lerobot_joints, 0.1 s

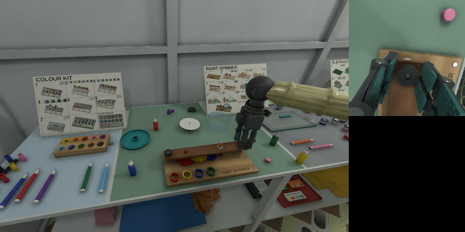R joints 144 76 47 126 -75 -91 -31, 539 -401 876, 0 0 -100, -97 22 0, 39. Torso joints 435. Base. Camera 137 -20 1304, 82 -18 -54, -21 -98 0
{"j1.pos": 143.5, "j2.pos": 76.0, "j3.pos": 47.0, "j4.pos": 126.3, "j5.pos": -75.2, "j6.pos": -91.2, "j7.pos": -31.2, "grip.pos": 34, "t1.pos": 434.9, "forward.pos": 0.0, "left.pos": 0.0, "turn_left.pos": 0.0}

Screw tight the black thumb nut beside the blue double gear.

{"j1.pos": 141.4, "j2.pos": 76.4, "j3.pos": 49.4, "j4.pos": 126.3, "j5.pos": -75.5, "j6.pos": -91.8, "j7.pos": -56.0, "grip.pos": 34, "t1.pos": 435.5, "forward.pos": 0.0, "left.pos": 0.0, "turn_left.pos": 0.0}
